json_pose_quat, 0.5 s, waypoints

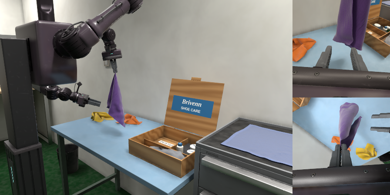R 420 -24 418, 22 2 -98, -73 67 -15, 2. L 348 65 210, 74 -59 -32, -62 -78 0, 42. Base. Camera -363 -1035 523, 71 68 -21, 69 -72 0
{"right": {"position": [0.420, -0.024, 0.418], "rotation": [0.106, -0.405, 0.908, -0.034], "gripper": 0.002}, "left": {"position": [0.348, 0.065, 0.210], "rotation": [0.193, 0.767, -0.269, 0.550], "gripper": 0.042}, "base": [0.000, 0.000, 0.000]}

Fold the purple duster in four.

{"right": {"position": [0.420, -0.025, 0.417], "rotation": [0.105, -0.387, 0.916, -0.036], "gripper": 0.000}, "left": {"position": [0.343, 0.055, 0.211], "rotation": [0.176, 0.773, -0.239, 0.560], "gripper": 0.039}}
